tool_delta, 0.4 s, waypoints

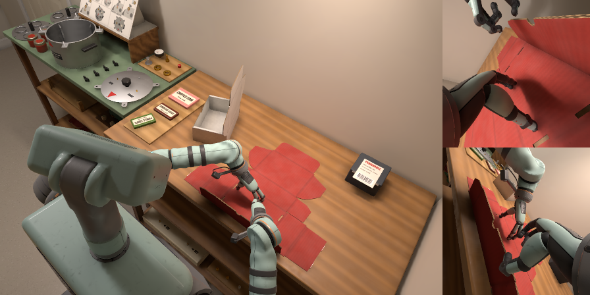R 143 920 521, 7 97 23, 5 -23 97, 27, tips 18 12 91, 13 66 91, 5 37 62. L 135 987 653, 6 99 9, -79 0 61, 81, tips 12 9 104, 18 -87 105, 4 -87 105. Base. Camera 1005, 3 75 67, 100 -4 0

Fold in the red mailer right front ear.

R473413469511505495499t496501500i500500500m500500500 L548504485501498504500t500500500i500500500m500501500 B500500500
